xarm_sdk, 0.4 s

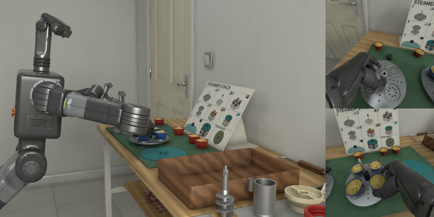R 455 -53 64, 29 59 -76, 90 -44 0, 33, tips 15 14 124, 15 78 125, 6 45 63, -10 43 56, -22 41 51. L 473 257 70, 32 -57 -76, -87 -49 0, 25, tips 15 -19 125, 15 -74 125, 6 -44 74, -10 -40 66, -22 -39 60. Base. Camera -44 -1500 443, 37 91 -17, 93 -38 0
right.set_servo_cartesian([455.4, -53.0, 64.3, 179.9, -41.0, 63.8])
right.set_gripper_position(291)
right.move_thumb(14.8, 13.5, 124.3)
right.move_index(15.0, 77.6, 125.3)
right.move_middle(6.5, 45.2, 62.8)
right.move_ring(-10.1, 43.3, 55.9)
right.move_little(-21.8, 41.4, 51.1)
left.set_servo_cartesian([473.3, 257.3, 69.9, -180.0, -40.6, -60.5])
left.set_gripper_position(217)
left.move_thumb(14.9, -19.3, 124.8)
left.move_index(15.1, -73.9, 125.2)
left.move_middle(6.1, -43.8, 74.4)
left.move_ring(-9.9, -40.2, 66.4)
left.move_little(-21.5, -39.0, 60.0)
base.move(0.0, 0.0, 0.0)

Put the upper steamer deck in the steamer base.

right.set_servo_cartesian([455.4, -53.0, 58.8, 179.9, -41.0, 63.8])
right.set_gripper_position(286)
right.move_thumb(14.4, 12.5, 124.3)
right.move_index(15.2, 78.2, 125.2)
right.move_middle(6.5, 44.5, 62.7)
right.move_ring(-10.2, 43.6, 55.6)
right.move_little(-21.1, 40.5, 51.8)
left.set_servo_cartesian([479.7, 246.3, 47.6, -179.9, -40.6, -60.5])
left.set_gripper_position(58)
left.move_thumb(14.9, -33.0, 124.2)
left.move_index(15.2, -62.9, 125.2)
left.move_middle(6.1, -43.8, 74.8)
left.move_ring(-9.9, -40.5, 66.7)
left.move_little(-21.3, -39.1, 60.1)
base.move(-0.1, 0.1, 0.0)
